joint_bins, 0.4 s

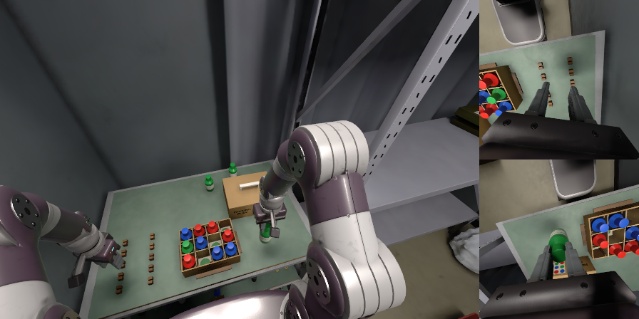R joints 2 6 32 119 -2 23 3, 341 -200 227, 0 -1 -100, 4 100 -1, 26. L joints 22 7 45 101 0 26 -41, 357 310 202, 1 0 -100, 33 95 0, 38. Torso joints 801. Base. Camera 22 -20 882, 70 -18 -69, -25 -97 0

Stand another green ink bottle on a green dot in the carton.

68 136 124 117 128 136 129 57 128 128 128 128 128 128 128 103 128 128 128 128
